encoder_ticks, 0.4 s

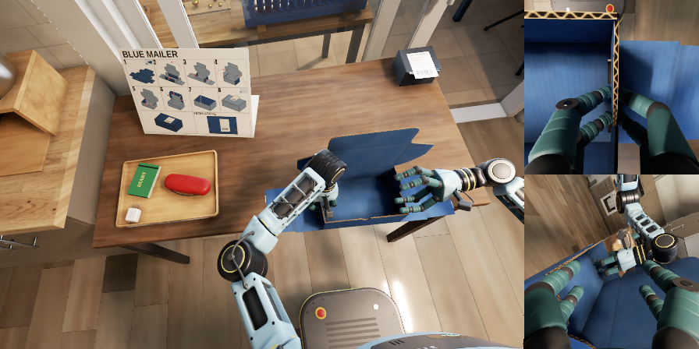R joints 26 50 -31 102 131 -66 -51, 438 -90 132, -5 98 -16, 42 17 89, 74, tips 19 -45 131, 19 45 131, -19 46 131, -19 -47 131. L joints 63 27 -65 89 70 -105 -36, 476 113 21, -10 2 -99, 3 100 2, 0, tips 19 8 130, 19 -6 131, -19 -4 128, -19 10 131. Torso joints 592. Base. Camera 228 236 859, 41 5 -91, -11 -99 -10
2343,2612,1696,3208,3537,1297,1469,74,19,-45,131,19,45,131,-19,46,131,-19,-47,131,2769,2359,1304,3066,2846,855,1640,0,19,8,130,19,-6,131,-19,-4,128,-19,10,131,592,0,0,2048

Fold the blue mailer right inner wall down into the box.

2351,2626,1700,3225,3552,1305,1480,74,19,-45,131,19,45,131,-19,46,131,-19,-65,127,2870,2276,1146,2977,2859,812,1695,0,18,5,131,19,5,126,-19,3,125,-19,-1,127,591,0,0,2048
